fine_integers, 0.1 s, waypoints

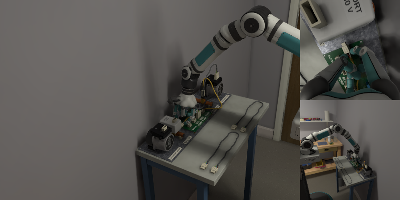R 693 57 33, 6 26 -96, 23 -94 -24, 39, tips 0 28 100, 14 -5 147, 16 22 108, -15 23 108, -14 -4 147. Base. Camera -16 1241 1010, 52 -68 -52, -82 -56 -9
69273,5719,3250,-28695,-3279,-1266,3913,0,2814,9989,1364,-454,14694,1602,2195,10821,-1541,2263,10815,-1362,-404,14653,0,0,0

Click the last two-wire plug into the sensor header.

69285,6164,3152,-28428,-2309,-1493,3884,0,2785,9986,1385,-396,14704,1606,2177,10878,-1599,2191,10889,-1429,-459,14666,-6,20,1
